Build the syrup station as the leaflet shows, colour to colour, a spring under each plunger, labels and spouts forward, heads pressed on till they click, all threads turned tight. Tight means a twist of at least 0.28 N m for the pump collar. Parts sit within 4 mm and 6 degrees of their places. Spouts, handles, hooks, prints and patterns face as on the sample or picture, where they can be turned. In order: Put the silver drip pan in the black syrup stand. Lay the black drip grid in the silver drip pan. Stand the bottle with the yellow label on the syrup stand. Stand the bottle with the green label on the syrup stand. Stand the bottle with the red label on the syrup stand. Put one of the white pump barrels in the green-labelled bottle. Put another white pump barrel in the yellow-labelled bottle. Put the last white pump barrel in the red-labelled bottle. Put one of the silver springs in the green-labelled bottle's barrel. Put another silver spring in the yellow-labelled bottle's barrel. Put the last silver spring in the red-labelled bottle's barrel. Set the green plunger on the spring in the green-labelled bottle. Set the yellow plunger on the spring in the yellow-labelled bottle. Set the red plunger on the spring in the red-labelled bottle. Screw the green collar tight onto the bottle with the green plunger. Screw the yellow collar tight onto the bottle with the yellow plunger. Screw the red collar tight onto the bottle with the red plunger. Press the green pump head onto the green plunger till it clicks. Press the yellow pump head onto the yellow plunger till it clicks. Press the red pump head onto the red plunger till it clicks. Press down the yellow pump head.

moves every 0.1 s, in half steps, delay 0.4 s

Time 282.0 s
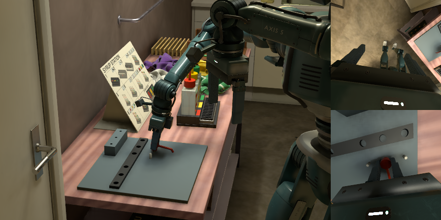C523 R492712679484599504522500597028e547618720 L534614522499600500468500595110e598572485

R532432573498498494500
R534436577498498494500e575464530
R536438577500498494500e575472526
R538440579500498494500e577474520
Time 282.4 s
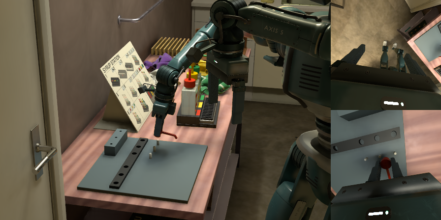C523 R497698687486599503522500598028e557610726 L534614522499600500468500595110e598572485

R538442581498498494500e574474514
R538442583498498494500e570480510
R536444581500498494500e564484506
R536444581500498494500
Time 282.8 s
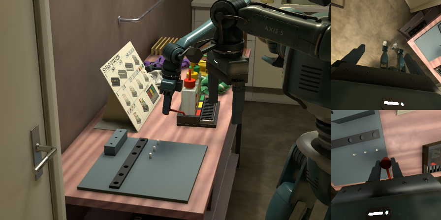C523 R505685704490599502520500598028e574603732 L534613522499600500468500595110e598572485

R538444583500498494500
R538446583500498494500
R538450583500498494500
R538456583498498494500
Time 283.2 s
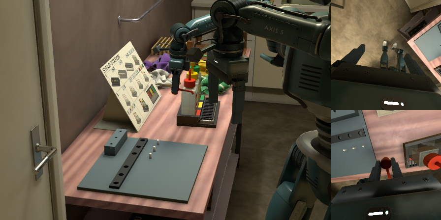C523 R513672722494600501518500598028e588599733 L534614522499600500468500595110e598573485

R536464579498498494500
R528484559500498496500
R517502537
R507506518e504506500
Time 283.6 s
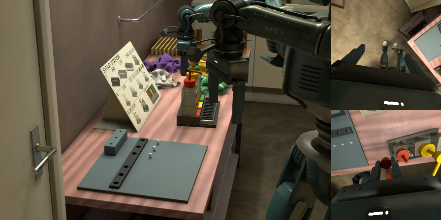C523 R522661740498600500517501599028e596596733 L534614522499600500468500595110e598572485

hold
hold
hold
R500506498
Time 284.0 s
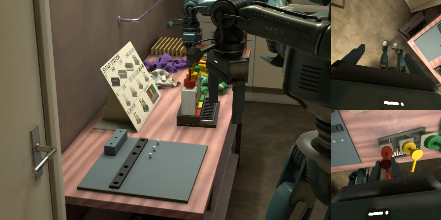C523 R526659749500600500516501599028e598596733 L534614522499600500468500595110e598573485

R500512500500498500500
R500514500
R500512500
R500512500
R500510500
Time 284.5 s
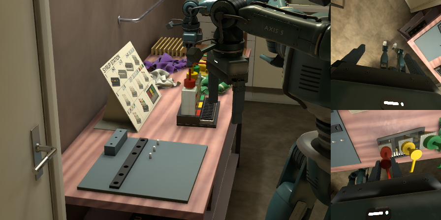C523 R526660749500600500516500599028e598597733 L534614522499600500468500595110e598573485

R500508500
hold
hold
hold
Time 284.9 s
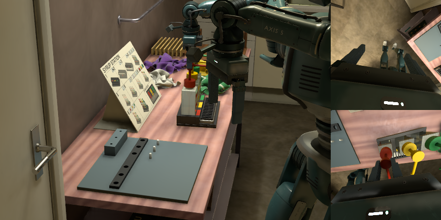C523 R526663749500600500515500599028e598597733 L534614522499600500468500595110e598573485

R502514500
R504522500
R502530500
R502538500
R502538500
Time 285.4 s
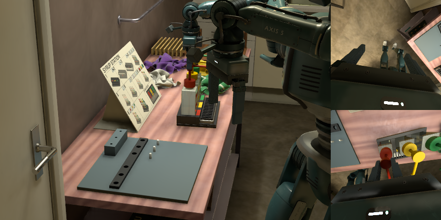C523 R526664749500600500515500599028e598597733 L534614522499600500468500595110e598573485

R502542502498500496500
R502544502
hold
hold
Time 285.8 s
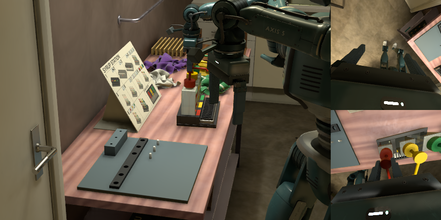C523 R526665748498600501515500599028e598597733 L535614521499600501468499595110e598572485

R502526502
R502508502e504506500
R500494502498500498500
R500484500500500502500
R502484498
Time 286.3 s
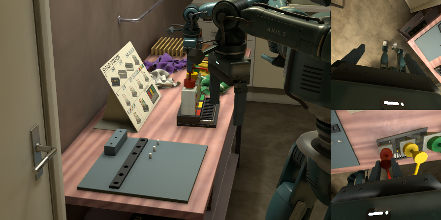C523 R526665748499600500515500599028e597597733 L535614521499600500468499595110e598573485

R502492500
hold
hold
hold
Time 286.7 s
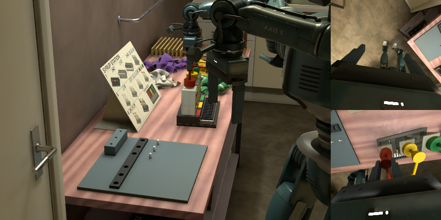C523 R526663749499600500515500599028e599597733 L534613522499600500468500595110e598573485

R500508498500500498500
R500518498500500494500
R500514500
hold
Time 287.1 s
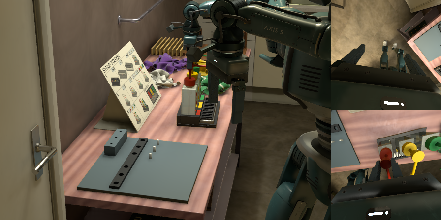C523 R526663749499600500515501599028e599597733 L534613522499600500468500595110e598572485

R502502500
hold
R500502500498500500512
hold
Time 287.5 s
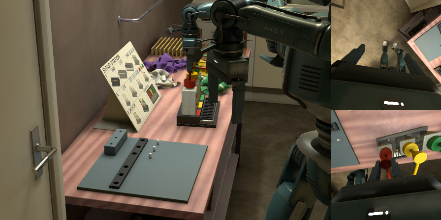C523 R526665749501600500515500599028e597597733 L534614522499600500468500595110e598572485

hold
hold
hold
hold
